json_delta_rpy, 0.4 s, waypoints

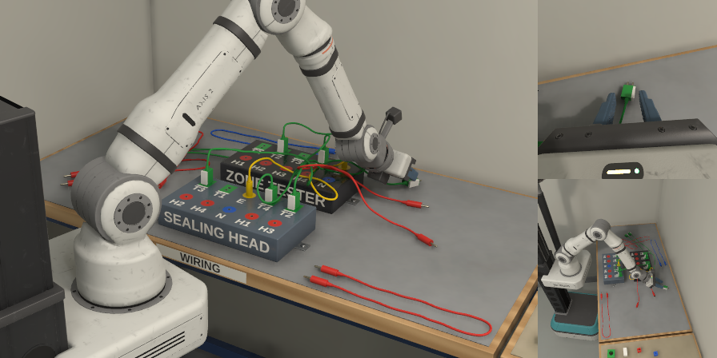R 741 -70 42, 83 7 -56, 8 -100 0, 37. Base. Camera -632 -1001 805, 65 63 -43, 70 -71 2

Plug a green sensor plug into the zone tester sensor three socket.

{"arm": {"position": {"x": 26.5, "y": 1.9, "z": -23.0}, "rotation": {"roll": -0.1, "pitch": 0.1, "yaw": -0.9}}, "base": {"forward": 0.1, "left": 0.0, "turn_left": 0.0}}
